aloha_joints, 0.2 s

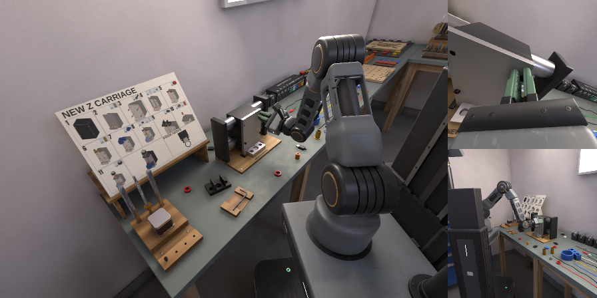R joints 94 41 120 -48 -77 159, 158 -517 172, 67 -74 0, -61 -54 58, 9. Torso joints 479. Base. Camera 337 301 637, 0 -80 -61, -100 6 -8
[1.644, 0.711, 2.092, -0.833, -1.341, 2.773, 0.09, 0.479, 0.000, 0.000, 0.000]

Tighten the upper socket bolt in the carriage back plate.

[1.644, 0.708, 2.095, -0.835, -1.338, 2.902, 0.25, 0.479, 0.000, 0.000, 0.000]
